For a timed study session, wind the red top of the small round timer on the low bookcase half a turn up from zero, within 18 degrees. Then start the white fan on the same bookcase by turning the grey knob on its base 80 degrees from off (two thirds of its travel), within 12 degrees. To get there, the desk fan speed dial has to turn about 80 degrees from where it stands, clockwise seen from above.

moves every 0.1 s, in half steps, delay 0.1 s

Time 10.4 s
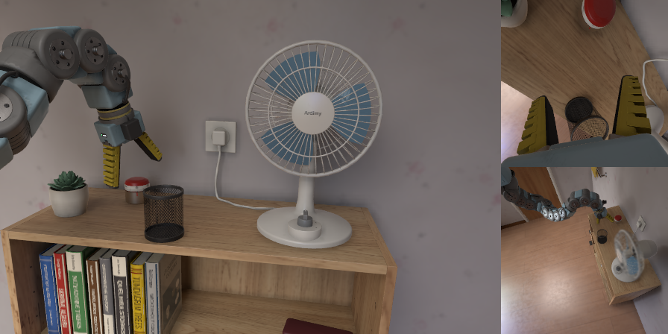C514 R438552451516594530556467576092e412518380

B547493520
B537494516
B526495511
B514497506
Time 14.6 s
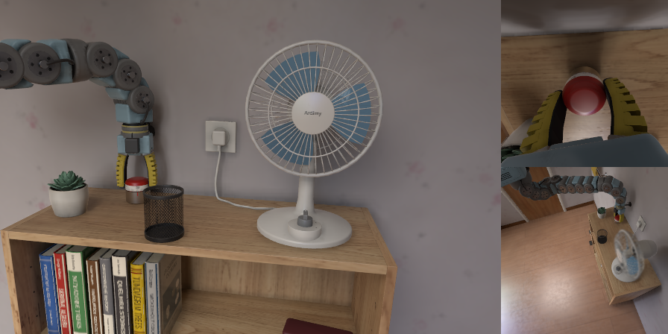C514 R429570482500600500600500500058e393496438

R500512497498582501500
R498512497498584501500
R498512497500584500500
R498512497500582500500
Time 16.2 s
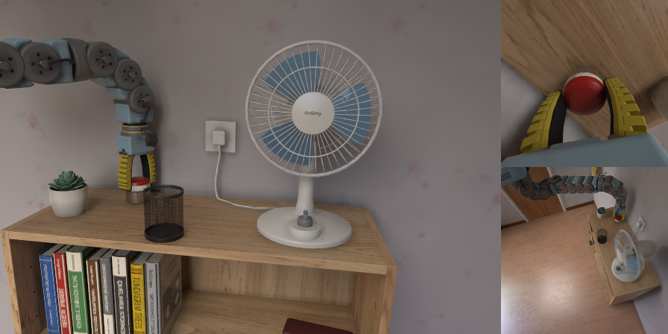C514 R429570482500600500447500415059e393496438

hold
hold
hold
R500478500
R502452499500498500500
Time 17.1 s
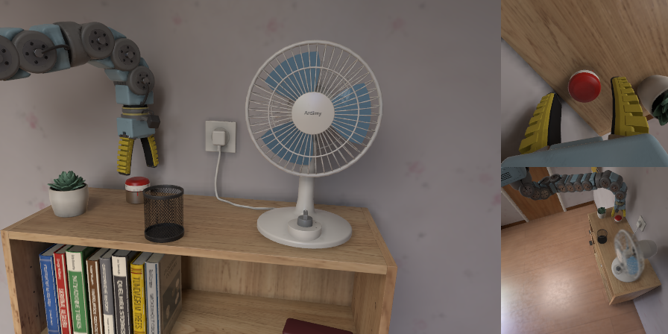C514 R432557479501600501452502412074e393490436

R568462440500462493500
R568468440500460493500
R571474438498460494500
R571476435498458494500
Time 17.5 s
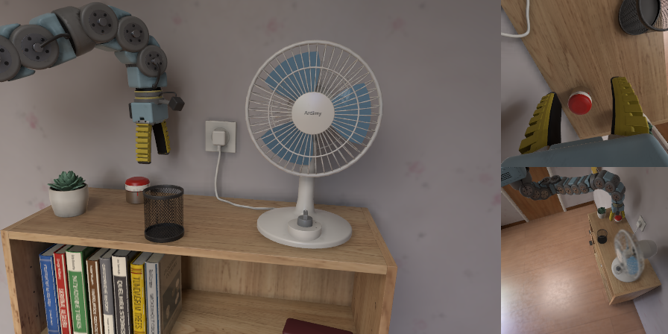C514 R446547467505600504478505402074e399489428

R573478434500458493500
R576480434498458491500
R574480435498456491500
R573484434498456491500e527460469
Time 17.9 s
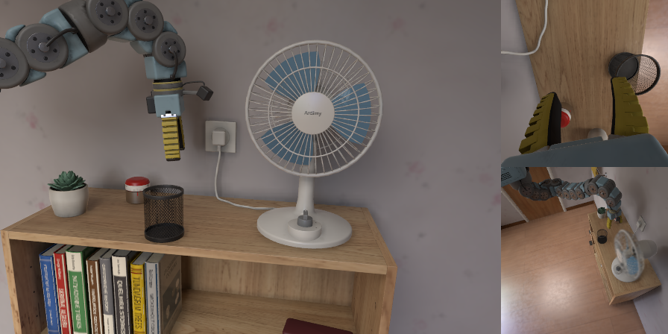C514 R462542453509599506511505401074e410491419

R574484433498458491500
R576482431497454490500
R578484427497458490500
R571488435497458490500
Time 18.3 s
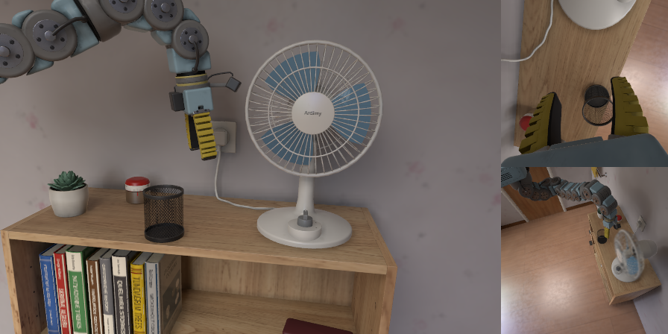C514 R479538438513599509542502409074e418485411

R574488435496458488500
R572488437496458488500
R561490445498464491500
R549492455497472492500
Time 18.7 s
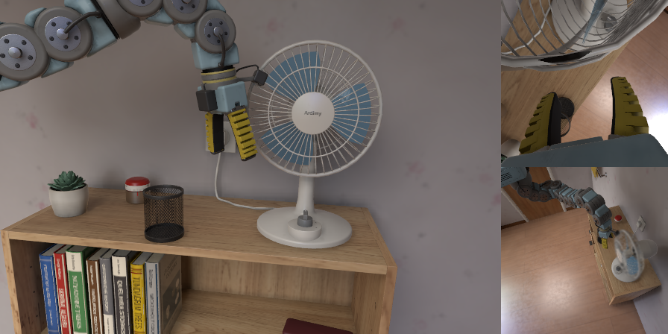C514 R496535422518598511572495431074e432486399

R527496476498484494500
hold
hold
hold
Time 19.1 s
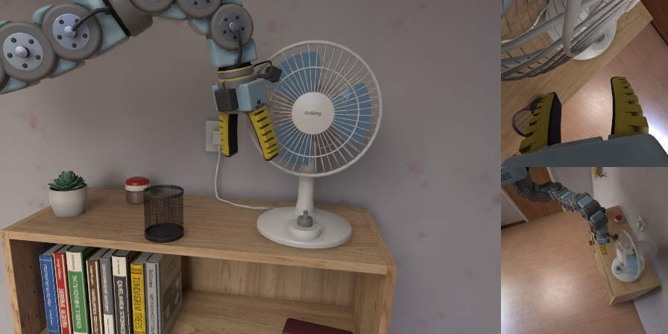C514 R501534418520597512578492438074e435486397

hold
B502500494
B508499483
B515497470
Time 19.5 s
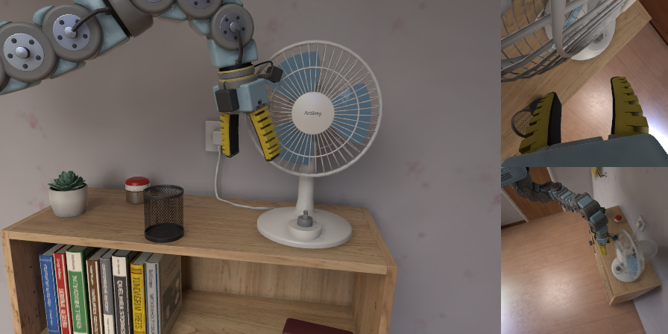C514 R503534416520597512577492437074e435486396

B521496458
B526496448
B531496439
B535497432
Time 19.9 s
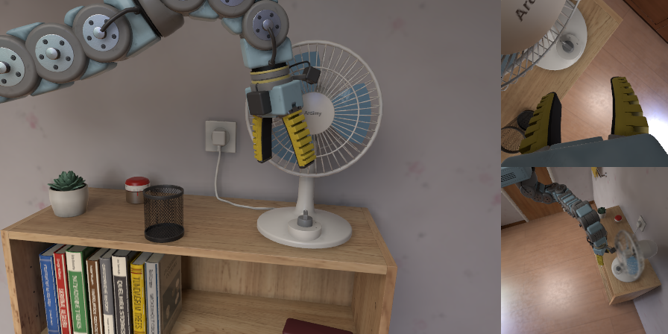C514 R519534405522597509568492427074e448486394

B538499428
B539501426
B538504426
B536506429
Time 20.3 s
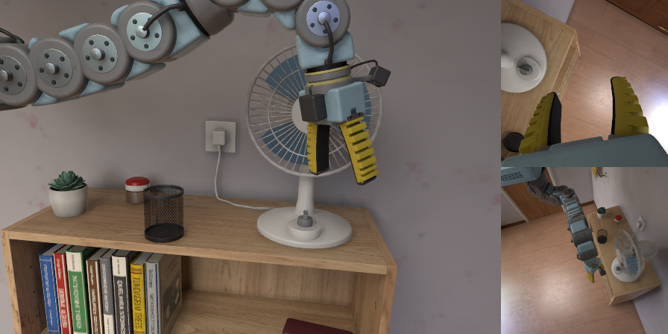C514 R538534382523597504550492414074e466486388

B534506434
B530507440
B524508449
B518507460
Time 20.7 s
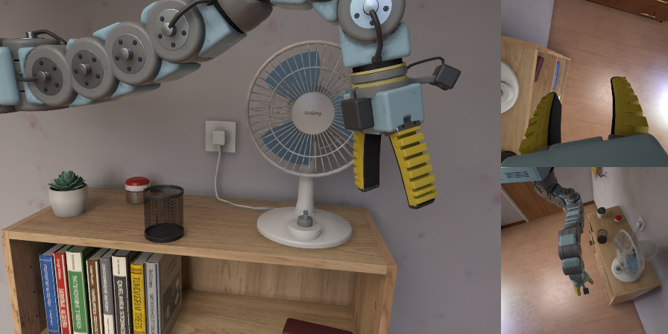C514 R547534360523597500532492405074e479486380

B513505472
B507503485
hold
hold
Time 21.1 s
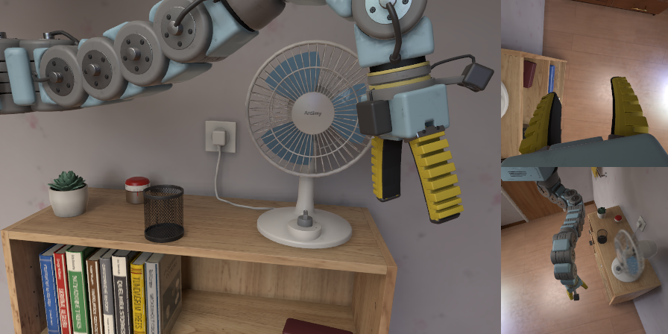C514 R548534352523597498525492403074e483486375

hold
hold
hold
R501500502500498500500
R503504508501494502500
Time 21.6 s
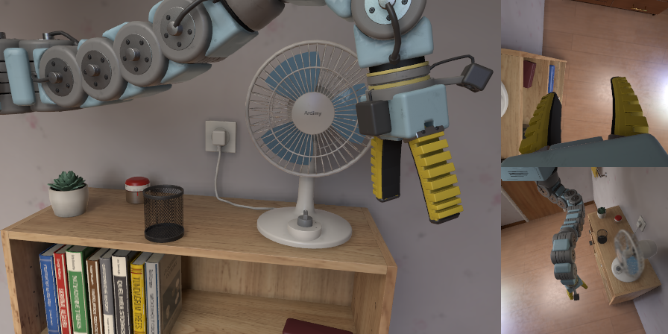C514 R548534352524597498525492404074e483486375

R508508514503490500500
R513512523504484502500
R516516531505478504500
R518520537507474502500
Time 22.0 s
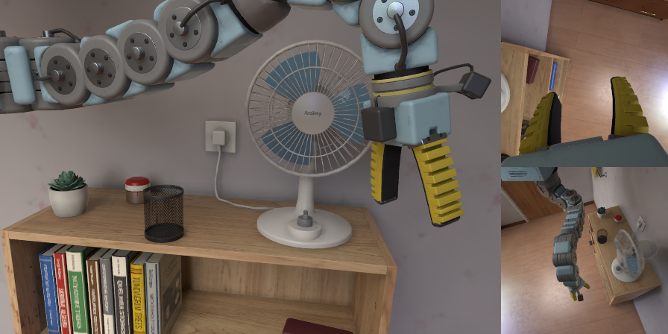C514 R550537356522598502535494406074e484486375

R519526544508468501500
R518528549511464501500
R514530555514460502500
R511534560514456502500
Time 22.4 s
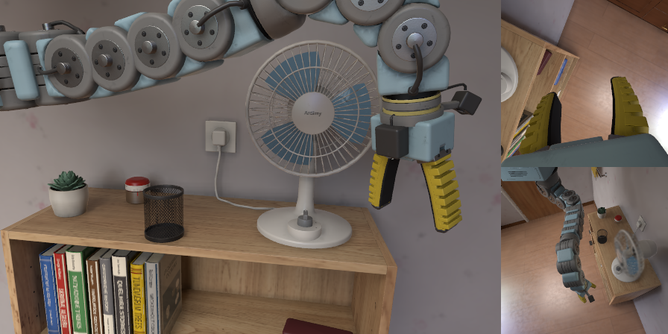C514 R555542366518597514557501418074e488485375

R509534564516454501500
R503532566520452500500
R497530565522450499500
R490530566524450499500
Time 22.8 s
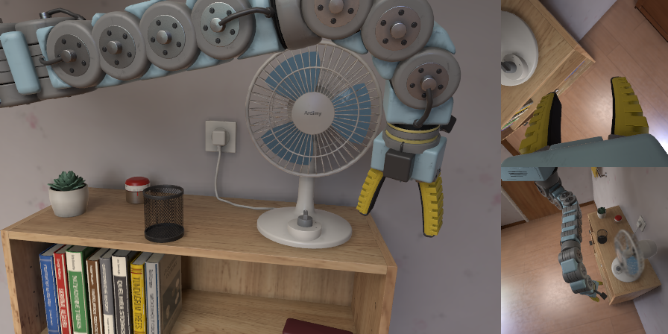C514 R556550380509595531582510444074e494484372

R484528565526452498500
R478526563526454498500
R474522561528456496500
R471518558529458495500
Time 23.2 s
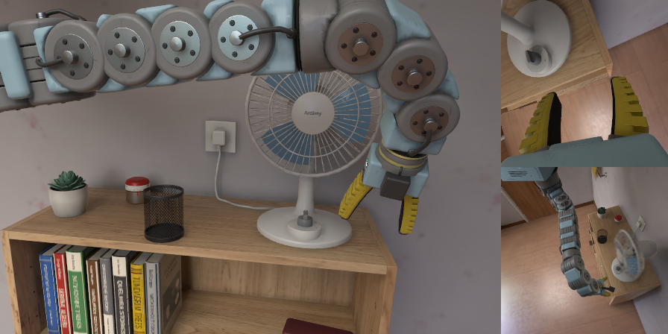C514 R552556395496588548597516479074e499489368

R466516554531460494500
R464512548531464494500e501566472
R466504544529468495500e503552468
R465506537528472496500e503530475
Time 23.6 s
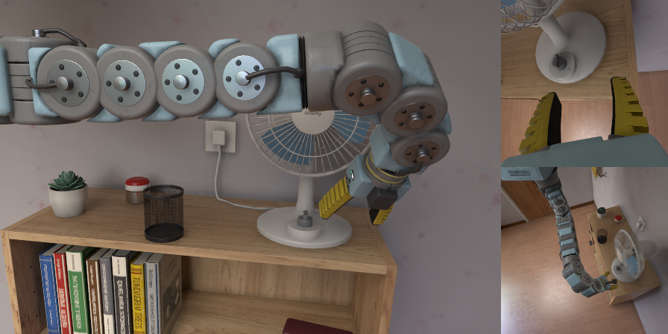C514 R546558406483577562599512511074e500500364

R468498534526476495500e502518483
R471496528524480494500e499514483
R474498522521482494500e497512487
R478500517518486497500e498512494
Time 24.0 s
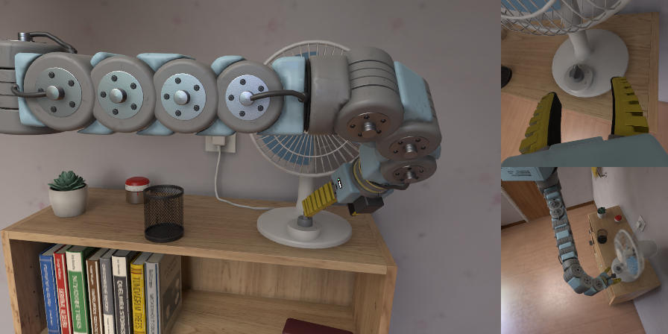C514 R539558413474566571595505530074e500505360

R483496513513490497500e498508491
R489496509509494498500
R494498502
R497498502
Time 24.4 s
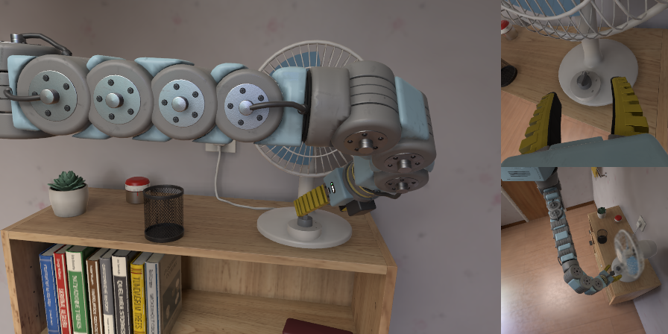C514 R536558416471560574593500537074e500507358

hold
hold
R494512515500498500480e507478512
R486522531e506476518
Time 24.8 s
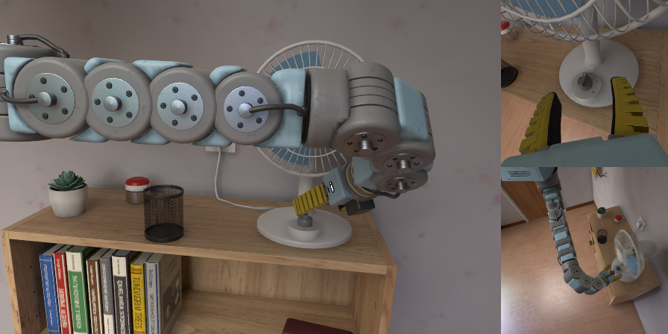C514 R535558416471560575593500537073e500508358

R481526537500496500500e503492520
R480532536500496500500e501504522
R484530535e501502522
R488522530e499498518
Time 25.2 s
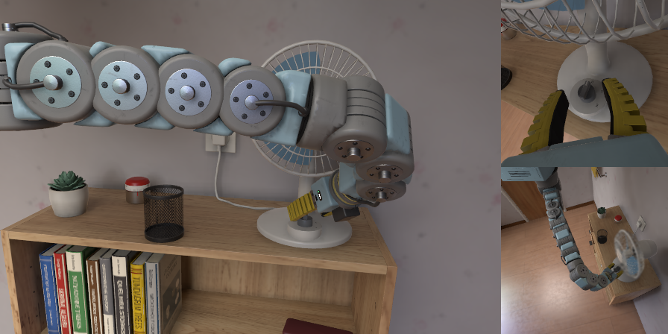C514 R531564425468559574592500539055e500506363

R491518522500500500500e501504514
R494512515
R496506508
hold
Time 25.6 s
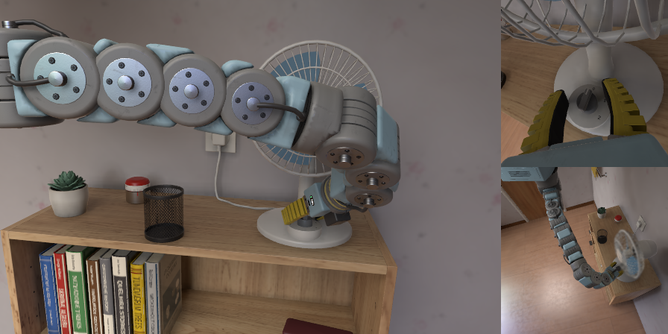C514 R529568429468559574592500539055e500507366

hold
R500500500500500500460
R500500500
hold
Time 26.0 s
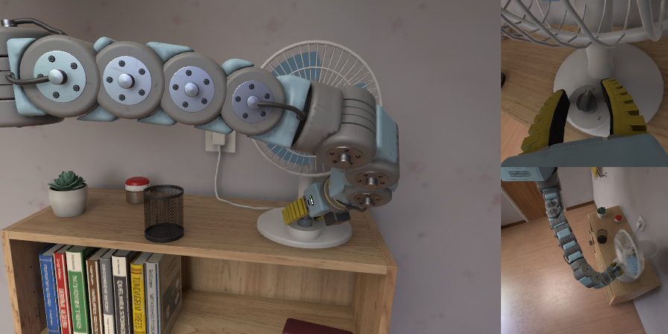C514 R529568429468559574592500539045e500507366

hold
hold
hold
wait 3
Re496514495
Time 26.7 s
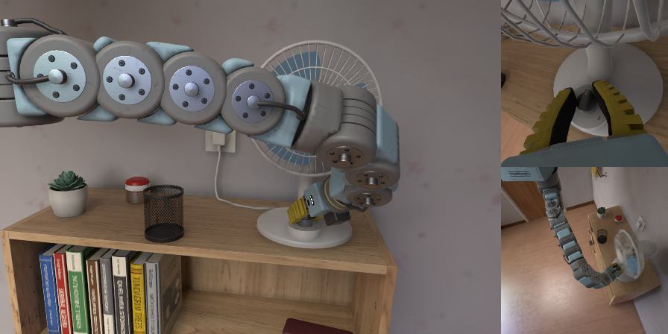C514 R530568429468559574592500539027e500506366

Re491526492
Re488532491
Re492534493
Re492534496
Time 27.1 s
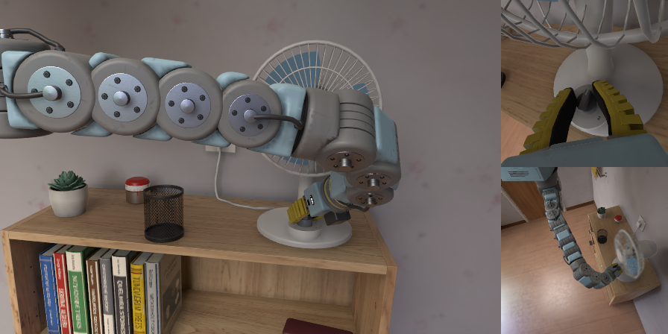C514 R530568429468560574592500540026e499511365

Re492534499
R498500501e493532500
Re492530503
Re496528505
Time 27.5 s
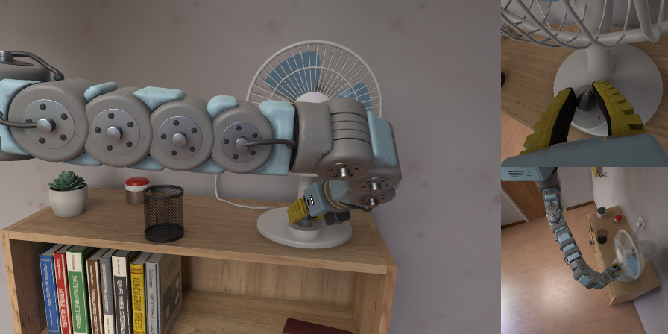C514 R530568429468560574592500540026e497518364

Re495524506
Re496520508
Re499516508
hold
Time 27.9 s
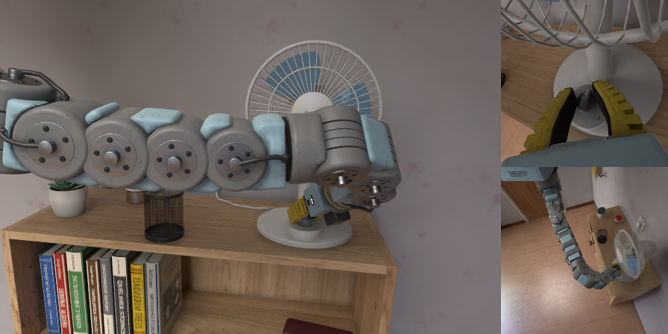C514 R530568429469560574592500539026e495524366

Re499512508
hold
hold
Re500504510
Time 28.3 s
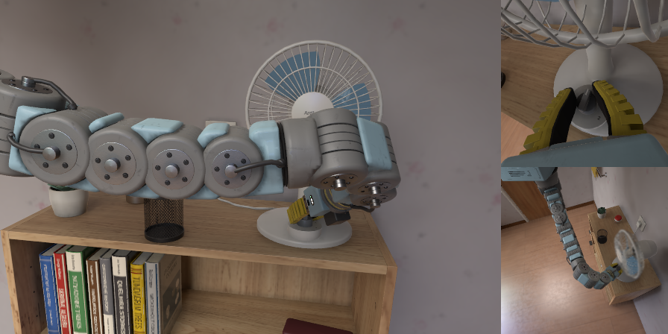C514 R530568429468559574592500539026e495526367

hold
hold
R500502500e499498511
Re498496514
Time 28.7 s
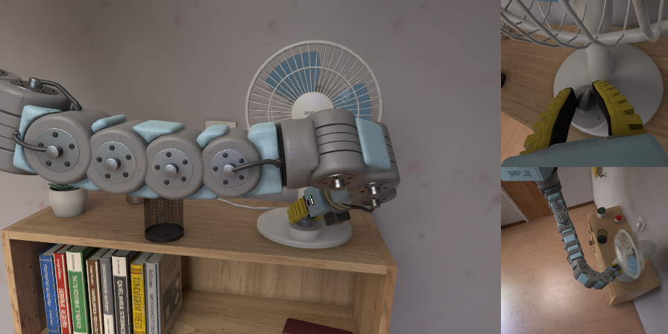C514 R530568429468559574592500539026e495526368

hold
Re499496508
R503502500500510500500
R503502500500522500500
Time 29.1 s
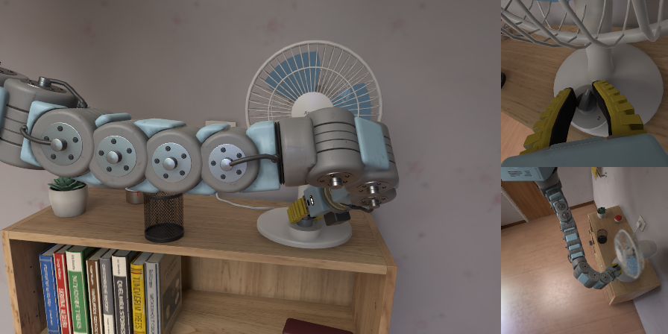C514 R530568429468559574592500539026e495526370

R503502500500530500500
R503502500501534502500
R503502500501536502500
R503502500501536502500
